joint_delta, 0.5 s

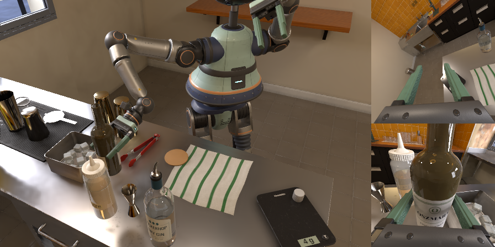R joints 7 111 -38 118 12 -68 -58, 398 -645 152, 51 -80 -30, -84 -54 1, 76. L joints 145 -17 -106 38 -72 64 3, 549 -147 530, 84 -27 -47, -52 -65 -56, 52. Torso joints 384. Camera 1181 -593 821, -75 24 -61, 32 95 -2

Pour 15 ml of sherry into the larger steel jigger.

R394441737490654346250490 L502504500508500499504500
